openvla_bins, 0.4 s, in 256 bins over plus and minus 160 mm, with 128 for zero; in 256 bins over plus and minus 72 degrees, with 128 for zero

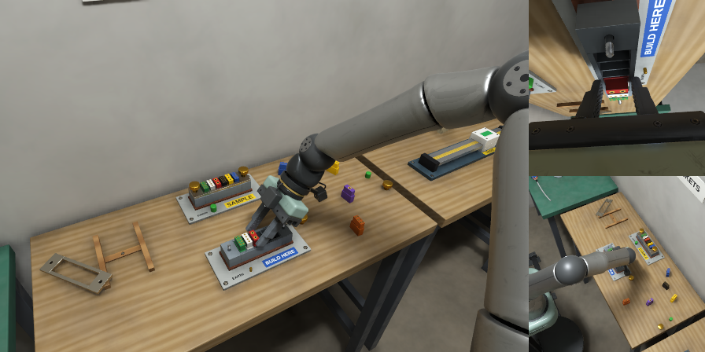R -16 127 749, -56 79 26, 48 57 -67, 38. Camera 632, 3 -77 -64

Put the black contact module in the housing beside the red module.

131 115 122 128 129 129 88
